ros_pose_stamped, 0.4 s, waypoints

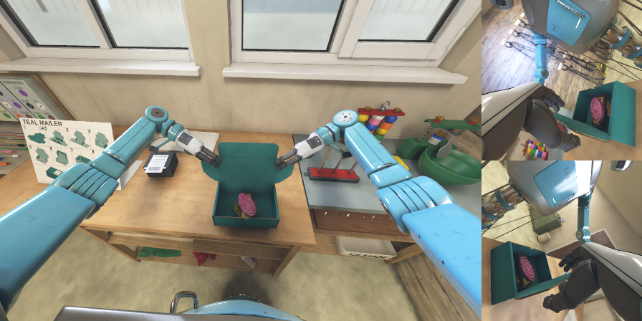R 525 -139 205, 11 50 -86, -59 73 35, 64, tips 15 7 125, 21 87 126, 4 86 126. L 522 137 206, 11 -50 -86, 58 74 -35, 64, tips 15 -8 125, 21 -86 125, 4 -86 125. Base. Head 3 45. Camera 118 4 626, 70 4 -71, 5 -100 0
right_pose: {position: {x: 0.5253, y: -0.1395, z: 0.2051}, orientation: {x: -0.289, y: 0.921, z: 0.229, w: 0.130}}
right_gripper: {position: 0.0642}
right_thumb: {thumb_x: 0.0147, thumb_y: 0.0073, thumb_z: 0.1247}
right_index: {index_x: 0.0212, index_y: 0.0866, index_z: 0.1257}
right_middle: {middle_x: 0.0043, middle_y: 0.0864, middle_z: 0.1257}
left_pose: {position: {x: 0.5223, y: 0.1374, z: 0.2064}, orientation: {x: 0.280, y: 0.922, z: -0.230, w: 0.132}}
left_gripper: {position: 0.0636}
left_thumb: {thumb_x: 0.0153, thumb_y: -0.0076, thumb_z: 0.1247}
left_index: {index_x: 0.0209, index_y: -0.0861, index_z: 0.1255}
left_middle: {middle_x: 0.0043, middle_y: -0.0862, middle_z: 0.1253}
base: {forward: 0.0000, left: 0.0000, turn_left: 0.000}
head: {pan: 0.053, tilt: 0.787}

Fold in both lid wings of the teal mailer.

right_pose: {position: {x: 0.5247, y: -0.1351, z: 0.1763}, orientation: {x: -0.288, y: 0.921, z: 0.227, w: 0.132}}
right_gripper: {position: 0.0644}
right_thumb: {thumb_x: 0.0148, thumb_y: 0.0072, thumb_z: 0.1249}
right_index: {index_x: 0.0212, index_y: 0.0868, index_z: 0.1257}
right_middle: {middle_x: 0.0043, middle_y: 0.0866, middle_z: 0.1257}
left_pose: {position: {x: 0.5223, y: 0.1340, z: 0.1759}, orientation: {x: 0.280, y: 0.924, z: -0.225, w: 0.133}}
left_gripper: {position: 0.0642}
left_thumb: {thumb_x: 0.0154, thumb_y: -0.0073, thumb_z: 0.1247}
left_index: {index_x: 0.0209, index_y: -0.0863, index_z: 0.1255}
left_middle: {middle_x: 0.0043, middle_y: -0.0868, middle_z: 0.1259}
base: {forward: 0.0000, left: 0.0001, turn_left: 0.000}
